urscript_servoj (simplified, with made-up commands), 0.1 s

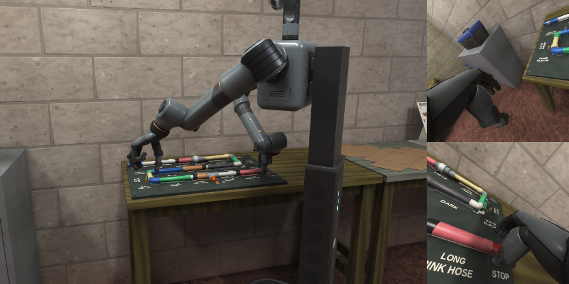R joints 68 9 -131 111 -127 103 20, 200 -167 35, 17 -16 -97, 50 -84 22, 48, tips 17 15 123, 27 80 125, 6 80 124, -13 40 67. L joints -60 82 18 128 31 -31 57, 385 456 185, 0 1 -100, -99 -14 0, 56, tips 16 -11 123, 27 -83 124, 6 -83 124, -13 -40 67. Torso joints 781. Base. Camera -360 1380 543, 46 -86 -23, -88 -47 0
right: servoj([1.1935, 0.1518, -2.2814, 1.9370, -2.2149, 1.8022, 0.3462])
right: rq_move(127)
right: set_thumb([0.017, 0.015, 0.123])
right: set_index([0.027, 0.080, 0.125])
right: set_middle([0.006, 0.080, 0.124])
right: set_ring([-0.013, 0.040, 0.067])
left: servoj([-1.0418, 1.4384, 0.3131, 2.2376, 0.5336, -0.5411, 0.9982])
left: rq_move(106)
left: set_thumb([0.016, -0.011, 0.123])
left: set_index([0.027, -0.083, 0.124])
left: set_middle([0.006, -0.083, 0.124])
left: set_ring([-0.013, -0.040, 0.067])
set_torso([0.781])
set_base([0.000, 0.000, 0.0000])

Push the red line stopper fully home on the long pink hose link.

right: servoj([1.1850, 0.1417, -2.2803, 1.9256, -2.2107, 1.8120, 0.3487])
right: rq_move(133)
right: set_thumb([0.018, 0.018, 0.123])
right: set_index([0.026, 0.080, 0.125])
left: servoj([-1.0405, 1.4391, 0.3118, 2.2374, 0.5332, -0.5416, 0.9990])
left: rq_move(105)
left: set_middle([0.006, -0.084, 0.124])
set_base([0.000, 0.000, -0.0001])
